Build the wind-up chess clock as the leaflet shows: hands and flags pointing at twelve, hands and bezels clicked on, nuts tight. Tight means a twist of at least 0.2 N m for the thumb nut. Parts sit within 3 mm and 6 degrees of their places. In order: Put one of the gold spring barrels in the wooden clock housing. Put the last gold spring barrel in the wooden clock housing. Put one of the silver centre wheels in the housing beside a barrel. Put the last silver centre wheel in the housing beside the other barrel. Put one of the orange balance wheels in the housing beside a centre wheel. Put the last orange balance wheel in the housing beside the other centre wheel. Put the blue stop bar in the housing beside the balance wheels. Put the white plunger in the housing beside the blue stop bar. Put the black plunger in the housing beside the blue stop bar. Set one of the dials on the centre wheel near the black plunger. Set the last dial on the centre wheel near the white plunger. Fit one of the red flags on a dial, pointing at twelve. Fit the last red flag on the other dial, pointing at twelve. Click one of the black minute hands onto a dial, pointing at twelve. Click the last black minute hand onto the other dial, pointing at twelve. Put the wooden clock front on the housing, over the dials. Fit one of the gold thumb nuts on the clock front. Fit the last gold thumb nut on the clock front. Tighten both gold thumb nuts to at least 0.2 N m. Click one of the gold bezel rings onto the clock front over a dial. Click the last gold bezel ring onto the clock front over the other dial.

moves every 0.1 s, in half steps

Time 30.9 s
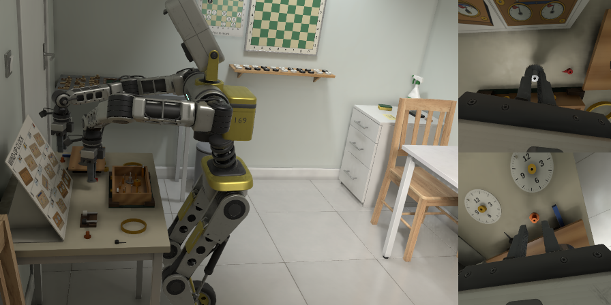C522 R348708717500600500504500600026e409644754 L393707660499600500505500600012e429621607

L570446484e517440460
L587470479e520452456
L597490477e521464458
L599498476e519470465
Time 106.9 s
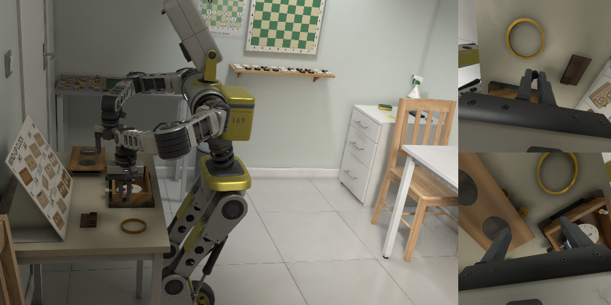C522 R400699700501599511600500494088e411642764 L432700611501600500404500471012e473624553

R453502543496424500500 L497500571500422500500e434502529
R454502540496424500500 L499500571500422500500e436506533
R454500540496426500500e521490537 L498500573501422502500
R455500542497426497500e522498534 L498500573501422502500
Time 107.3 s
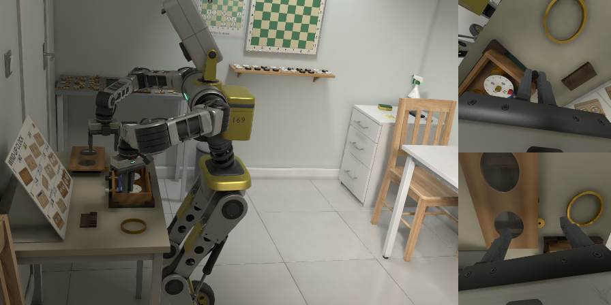C522 R392700707496600507591500541088e415639772 L432700624500600500430500428012e459625561

R457500541497424497500e520494530 L498500573500422500500
R457502541497424497500 L497500571500422500500
R455502542497426497500 L497500571500422500500
R457500541498426496500 L497504571500424500500
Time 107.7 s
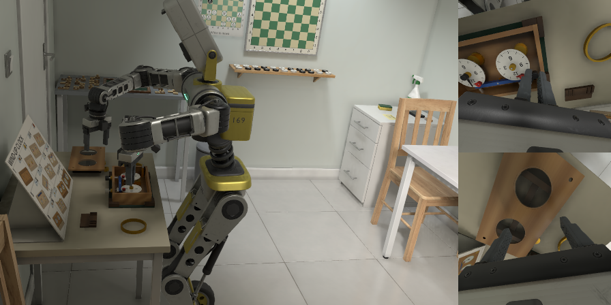C522 R382700716496600503556500583088e419637778 L431700640500600499480500402012e446628571

R457500541498424496500 L498508569500424500500
R461508539498424496500 L498514555501432502500e465518549
R463520536498426496500 L499524533503448501500
R475528527500434496500 L499522513502466499500
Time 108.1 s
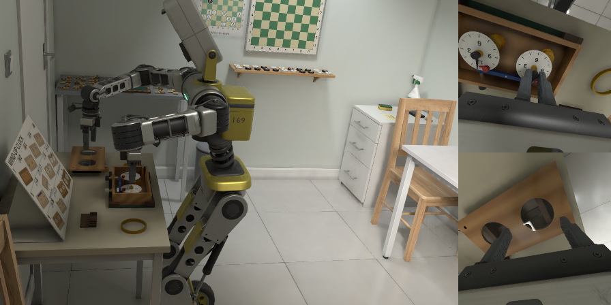C522 R373703726499600500498500600088e420636780 L431704651500600500530500405012e438633581

R486530513501450497500 L499512503
R495524504502468499500
hold
hold
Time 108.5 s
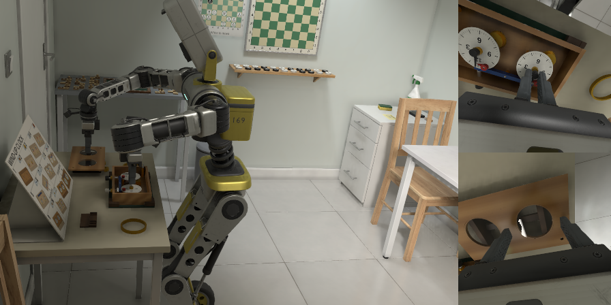C522 R372707726500600500479500598088e420638779 L431704652500600500534500406012e438634582

hold
R500510500 L499506498500498500500
R498520501 L497510499
R497522499 L497508499
R500518500 L498504501
